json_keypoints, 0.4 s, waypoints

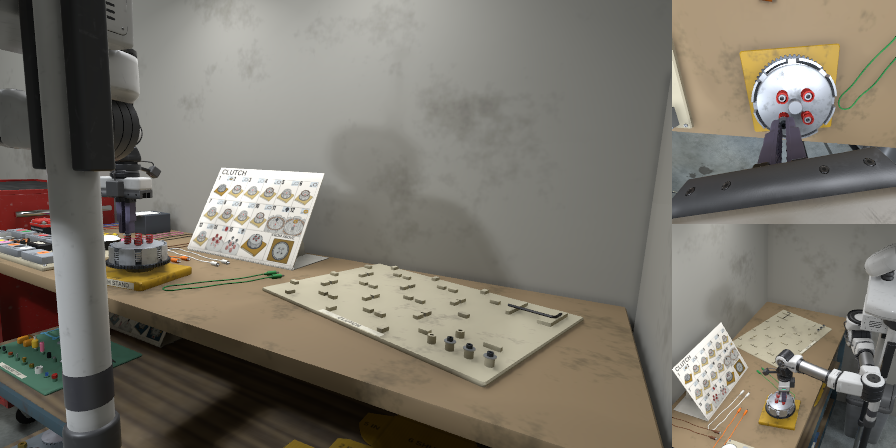R 518 278 125, -1 -1 -100, 23 -97 1, 8. Base. Camera -174 -592 299, 90 42 -14, 43 -90 4
{"arm": {"points": [518.2, 278.5, 245.1, 514.4, 291.1, 125.0, 520.7, 264.2, 125.2]}, "base": [0.0, 0.0, 0.000]}

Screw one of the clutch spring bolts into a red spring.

{"arm": {"points": [519.3, 278.6, 245.1, 519.8, 299.1, 124.9, 517.4, 256.6, 125.2]}, "base": [0.1, 0.0, 0.000]}
